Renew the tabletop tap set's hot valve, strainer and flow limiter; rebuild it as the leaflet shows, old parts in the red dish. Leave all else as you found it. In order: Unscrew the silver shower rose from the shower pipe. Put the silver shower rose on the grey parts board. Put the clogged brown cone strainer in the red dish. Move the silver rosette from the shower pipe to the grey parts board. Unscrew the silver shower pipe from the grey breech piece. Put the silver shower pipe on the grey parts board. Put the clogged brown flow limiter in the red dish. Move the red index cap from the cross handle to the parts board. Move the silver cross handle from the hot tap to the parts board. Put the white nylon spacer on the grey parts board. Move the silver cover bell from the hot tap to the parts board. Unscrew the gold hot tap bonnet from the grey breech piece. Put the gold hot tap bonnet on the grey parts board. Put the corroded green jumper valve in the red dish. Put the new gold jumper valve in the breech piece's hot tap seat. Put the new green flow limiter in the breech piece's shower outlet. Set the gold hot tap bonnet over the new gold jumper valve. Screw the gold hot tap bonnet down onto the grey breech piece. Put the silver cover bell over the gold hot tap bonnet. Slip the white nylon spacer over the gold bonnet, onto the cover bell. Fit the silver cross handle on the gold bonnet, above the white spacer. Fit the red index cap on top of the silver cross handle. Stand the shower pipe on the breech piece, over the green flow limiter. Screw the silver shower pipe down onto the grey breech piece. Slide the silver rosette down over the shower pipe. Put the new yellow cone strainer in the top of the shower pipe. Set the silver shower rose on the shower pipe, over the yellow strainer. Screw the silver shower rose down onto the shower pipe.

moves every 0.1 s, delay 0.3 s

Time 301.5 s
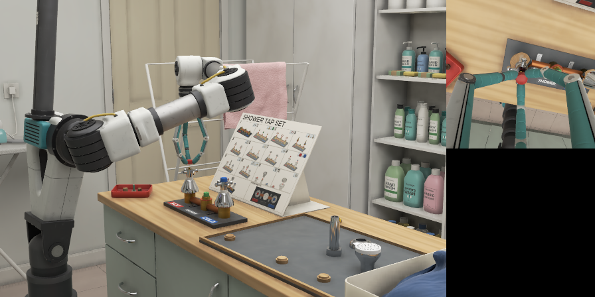C510 R474598740500600500528500404015t500489698i512507699m487508699e506535658

R499503501t500523490i466483482m536481481
R499508501t500525489i464481481m538480480
R499511501m539480479
R498512501
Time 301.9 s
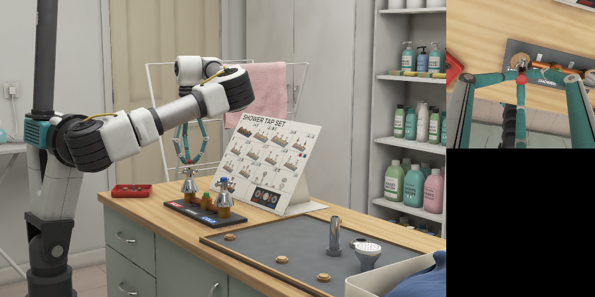C510 R474598740500600500528500404014t500489698i512508699m487508699e506535658

R498511500t500523491m538480480
R498509500
R499508500
R499507500i463483482m539478479
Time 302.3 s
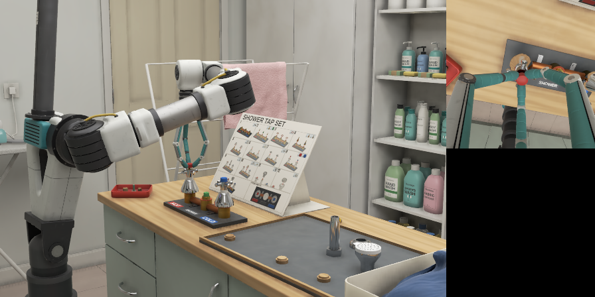C510 R474602741500600500528500404013t500491697i512507698m487509699e506536658

R499507500
Ri464484482m537479480
hold
hold
